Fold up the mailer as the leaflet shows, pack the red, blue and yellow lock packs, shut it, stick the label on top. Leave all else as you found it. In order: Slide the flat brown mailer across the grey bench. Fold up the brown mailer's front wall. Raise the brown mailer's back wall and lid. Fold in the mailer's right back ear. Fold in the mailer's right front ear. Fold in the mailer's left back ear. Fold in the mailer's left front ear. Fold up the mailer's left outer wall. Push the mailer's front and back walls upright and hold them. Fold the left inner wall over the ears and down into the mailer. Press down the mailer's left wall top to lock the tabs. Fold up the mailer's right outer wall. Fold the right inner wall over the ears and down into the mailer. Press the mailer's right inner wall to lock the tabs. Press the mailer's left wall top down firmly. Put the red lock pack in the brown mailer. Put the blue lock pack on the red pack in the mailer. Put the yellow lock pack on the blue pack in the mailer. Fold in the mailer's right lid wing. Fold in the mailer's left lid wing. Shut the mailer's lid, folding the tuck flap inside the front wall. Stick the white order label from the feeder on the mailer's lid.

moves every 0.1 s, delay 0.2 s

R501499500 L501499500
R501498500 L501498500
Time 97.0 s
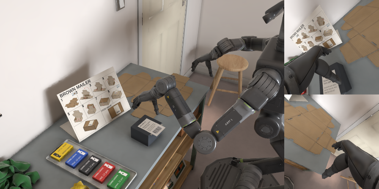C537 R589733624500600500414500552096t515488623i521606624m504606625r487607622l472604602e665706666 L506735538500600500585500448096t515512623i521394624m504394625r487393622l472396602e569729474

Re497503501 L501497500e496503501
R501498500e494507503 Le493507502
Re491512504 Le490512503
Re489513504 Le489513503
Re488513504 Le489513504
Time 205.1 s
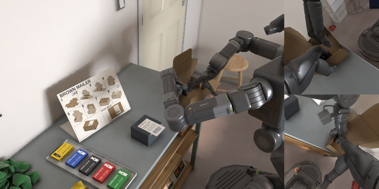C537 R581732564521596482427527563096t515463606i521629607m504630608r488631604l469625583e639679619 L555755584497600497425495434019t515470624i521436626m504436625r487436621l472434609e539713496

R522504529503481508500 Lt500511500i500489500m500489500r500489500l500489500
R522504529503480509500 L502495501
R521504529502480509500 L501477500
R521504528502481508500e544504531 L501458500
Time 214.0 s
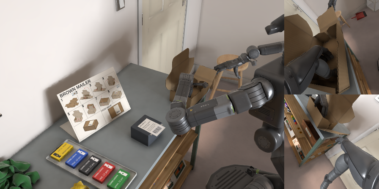C537 R635756645482598499402482496096t515464606i521630607m504631608r488631604l469625583e741692640 L567760594500600501475501403041t515481624i521425625m504425625r487424621l472422609e541718495

Rt502519512i500480512m500480514r500480514l502487513 Li500498500
Rt502515508i500484508r499486510l502485514
Rt499508503m500489505r499491505
Rt498503501m500495502r500494503l500495504
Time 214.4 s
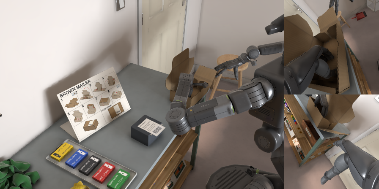C537 R635756645482598499402482496096t517484622i521609623m504611624r488613618l471613596e741692640 L567760594500600501475501403041t515481624i521425625m504425625r487424621l472422609e541718495

Rl501495503 Li499498500
Lt502506501
hold
R495497501500497501500t500505502i500491502m500495500r500494500l500496503
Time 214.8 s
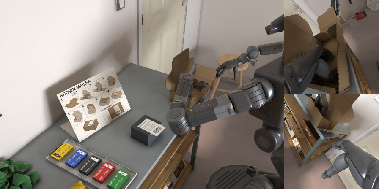C537 R635756645482598499402482496096t515487623i521606624m504606626r487607621l472605602e741692640 L567760594500600501475500403041t515481624i521425625m504425625r487424621l472422609e541718495

R487491504500493503500t500511502i500486502m500490500r500488500l500492504 Li500498501
R479486506499489505500t500512502i500486501m500489500r500487500l500492504
R475483507499488506500t500512500i500490499m500489499r500487500 Lt503507501
R475483507498487507500i500491499m500489500r500487500l500495503
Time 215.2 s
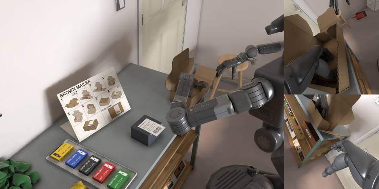C537 R631754647479598497403479488084t515496625i521592626m504597626r488596621l472598605e738693641 L567760594500600501475501403041t515481624i520425626m504425625r487424621l472422609e541718495

R475483507498487507500i500490500m500488500r500487500l500491503 Li501497500
R475483507498487507500t500503498i500495500m500488500r500495500l500488503
R475483504499487507500t500509500i500495500m500495500r500495500
R476483499499486507500t500507500i500499500l500494500 Lt502507501
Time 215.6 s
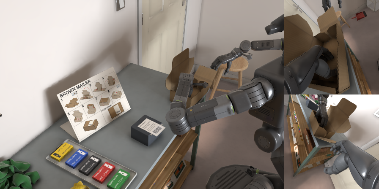C537 R619746650471595489410469471060t515506624i521581625m504581625r488582621l472586609e729697644 L567760594499600501475500403041t515481624i521425625m504425625r487424621l472422609e541718495

R478484492498486507500t500510500i500494500m500498500l500496500
R479485485497486507500t501521497i500486498m500492499e477506504
R480487481497488506500t502534492i499481496m500487497
R481489479497490505500t500497500i500504500m500501500
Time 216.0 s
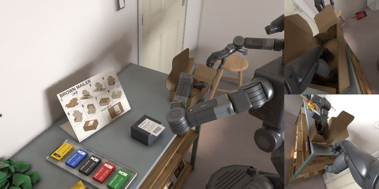C537 R612741647465592482419461457042t515519624i521573625m504577625r488579621l472581609e720700646 L567760594499600500475500403041t516481625i521425625m504425625r487424621l472422609e541718495

R481492478497492505500t499485503
R481495477496493505500m500509502 Lt501508501
R480497477496494505500
R480500477496494505500t500498500 Li499498501
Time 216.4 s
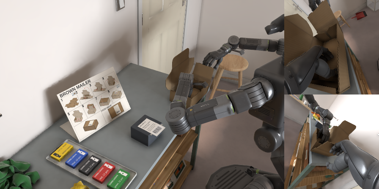C537 R603738637461588472428452449046t515517625i521577625m504579625r488579621l472581609e712703646 L567760594499600500475500403041t516481625i521425625m504425625r487424621l472422609e541718495

R480503477497494505500e481511499
R480504477497495505500e481510498
R479506478497496504500e480510497 Li500498500
R480507480498496503500m501500500
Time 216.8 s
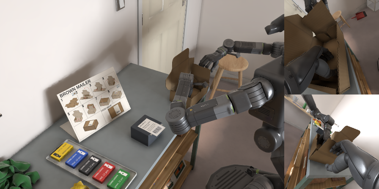C537 R595739629458584465436445447047t515516624i521577625m504579625r488579621l472581609e705708646 L567760594500600501475501403042t515482625i521425626m504425625r487424621l472422609e541718495

R482507482499496502500
R485507484i500502501m500499500 Lt501508500
R487506485501498499500i500505501m500498500
R489505486502497497500i500506501
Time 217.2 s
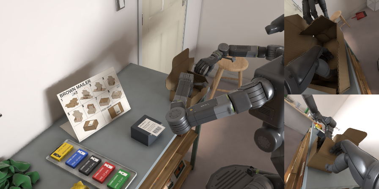C537 R590741623457582462439443445045t515516624i521573624m505579625r488579621l472581609e698711644 L567760594499600500475500403042t515482625i521425626m504425625r487424621l472422609e541718495

R490504487505496495500i500505501m500499500 Li500498500
R492505489508497492500i500504501
R494506491511497489500i500501500 Lt501507501
R495507493513498487500i500498499e481472505 Li500499500
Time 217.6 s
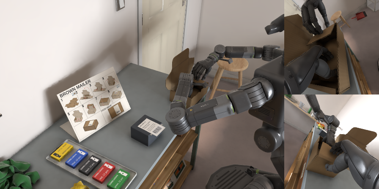C537 R586743618465587466438451438048t515516624i521580626m504577625r488579621l472581609e692709644 L567760594500600501475501403042t515482624i521424625m504425625r487424621l472422609e541718495

R496508494514498486500e479469504 Lt501505500
R496509495515499486500 Lt500497500i500502500m500501500
R497510495515499486500m499501500 Lt500492499i500505500m500502500
R497511496514500486500t500502500
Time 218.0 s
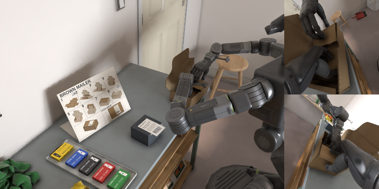C537 R585747617481596480433472431048t515515624i521578625m504577625r488579621l472581609e684699646 L567760594500600501475500403042t515481624i521424625m504425625r487424621l472422609e541718495

R497513497513500487500
R498515498511500489500m500501501r500499500 Lt500495500
R499515498510500491500t501506499i500498500m501499500r500494500l501494500 Lt500497500i500504500
R499512499507500494500t501508499i500496500m501498500 Lt500499500m500499500
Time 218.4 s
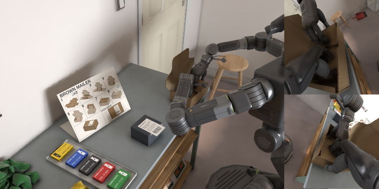C537 R584752616499600499431499428049t515514624i521578625m503579625r488578621l472580609e675691644 L567760593500600501475501403038t515479624i521424626m504427625r487424621l472422609e541718495

R499507499504500497500t501508499
Rt501509500i500497500m500497500r500499500 Lt501500500i500502499
Rt500506500i500499500m500499500
R500500499t500504500i500501500 Lt500501500i500501500
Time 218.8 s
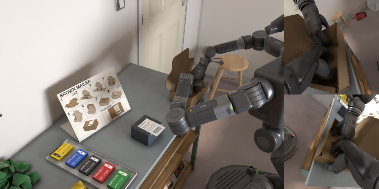C537 R584755616504600504431506428044t515516624i521574625m504577625r488574621l473575609e672690643 L567760594500600501475501403039t515479624i521425625m504426625r487424621l472422609e541718495

Rt500506499i500500501
R500501500t501514498i500496499m500497499r500499500
R500502501499498500500t501515498i500495499e498500499
R500501503t501517497i500493498m500495499r500498500l500497500
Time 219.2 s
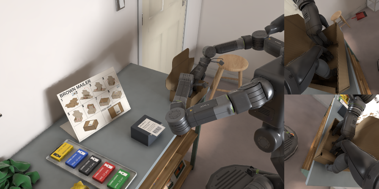C537 R585755617504600504431506428041t515518624i521573625m504575625r488574621l473575609e672690643 L567760594500600501475501403039t515479624i521426625m504426625r487424621l472422609e541718495

R500500504499497500500t501517497i500493499m500495500r500497500
R500500504t501517496i500493499r500498500l500497500
R500499505500497501500t500517496i500493499m500495499r500498500l500497500
R499499505t499516496i500492499m500495499r500498500l500497500
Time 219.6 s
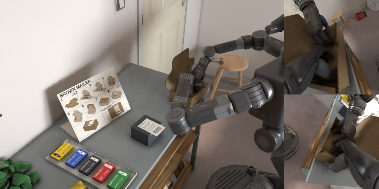C537 R585756619504600504433506426029t517526623i521568624m504571625r488571621l473571609e672690643 L567760594500600501475501403039t515480624i521426625m504426625r487424621l472422609e541718495

R499498505500497501500t498516496i499492498l500497500
R499498505t498516496i499491498m500495499r500498500l500497500
R499498505500498501500t498516496i499489498r500498500 Lt500501501
R500499505500498501500t498517495i500488497m500493499r500497499l500498500
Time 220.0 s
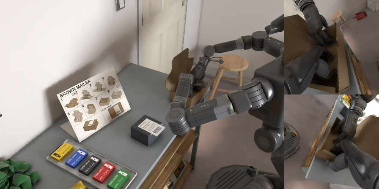C537 R585756620504600504436506424021t517531623i521567624m504568624r488569621l473568609e672691643 L567760593500600501475501403039t515479624i520425625m504426625r487424621l472422609e541718495

R501499504500497501500t498518494i500486496m500492498r500497499l500498500
R501499504500497500500t498519493i500484495m500491497l500497500
R501499503t498520493m500490497
R501499503500498500500t497521492i499483495r500498500
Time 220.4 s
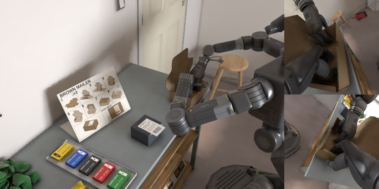C537 R585756621503600504439505421020t518532623i521566625m504568625r488568621l473565609e671691642 L567760593500600501475501403038t515478624i520425625m504426625r487424621l472422609e541718495

hold
R501499502500498500500t497523491i499483494m501490497r500498500l500499500
R501499501500497501500t497523490i500483494r500498500l500498500
R500498500500497501500t497523490i500483494m501492497r500497500
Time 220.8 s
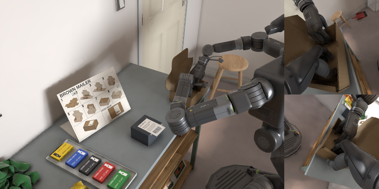C537 R586756621504600505440506420011t517536622i520561624m504562624r488565621l472563609e671692642 L567760593500600501475501403038t515479624i520425625m504426625r487424621l472422609e541718495

Rt498522491i500487496m500495499l500498500
R499497499500498500500t499522490i499487495m500496499r500497499l500498500
Rt500524489i499486495m500494499r500497499l500498500
Rt500525488i499484494m500493498l500498500
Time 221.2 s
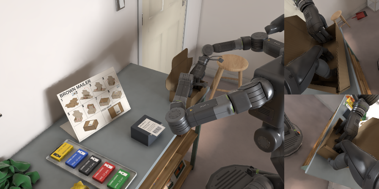C537 R586756622504600505443506418004t516539622i521558624m504559623r488562620l472561609e671692642 L567760594500600501475500403039t515479624i520426625m504426625r487424621l472422609e541718495

R499498498499500501500t500527487i499483493m500492497l500498500
Rt500529486i498482492m500491496r500499500l500497500
Rt500530485i498482492r500499500
L502497497t500502500i501499500m500499500
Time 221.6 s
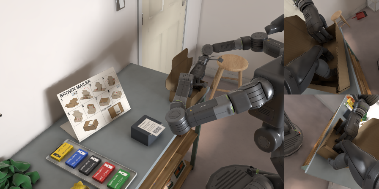C537 R586756621503600504443505418003t515539622i520557624m504558624r488560620l472558610e671692642 L567760594500600501475500403039t515479624i520426625m504426625r487424621l472422609e541718495

R499498499 L502476497t500504500i501497500m500497500r500498500l500498500
Ri500481492m501491496r500499500l501498499 L501453498t500506500i500495500m500495500r500496500l500496500
L501438500t500506500i500495500m500495500r500495500l500495500
L505443502501497500500
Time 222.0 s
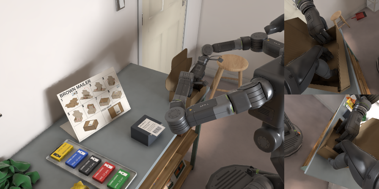C537 R585756621503600504443505418003t515539622i523557624m504558624r488560620l472557609e671692642 L567752593500600500475500403045t515483624i521423625m504423625r487423621l472420609e539715496

Rt501531484i492484493r500498500 L512461508501490501500
R497499504500501500500 L516478512502483501500
R487498513500504500500 L519489515503480501500
R483497517500505500500t504530485i497482492m500490495r501497499 L519495515504479501500
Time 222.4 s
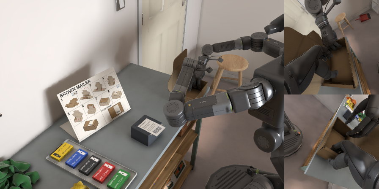C537 R585756622503600504443505418003t513539622i523557624m505558624r488559620l472558609e671692642 L570735595499600502487502401052t515487624i521420625m504420625r487419621l472417609e538710502

R488497511 L520497516503479501500
L519497516503479501500
L520496515503479501500
L520497514504479501500
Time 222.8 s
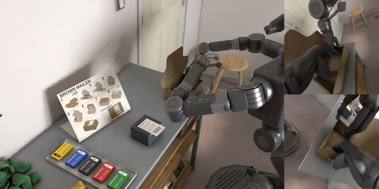C537 R580755626504600504439505421003t513539623i524557624m504558624r488558620l472558609e667693640 L577734602497600505515506401052t515487624i521420625m504420625r487419621l472417609e540713513

L521497513503479501500
Rt505530484i496482491 L522499512503479501500e516505539
L522501509503479501500
L522503507503479501500
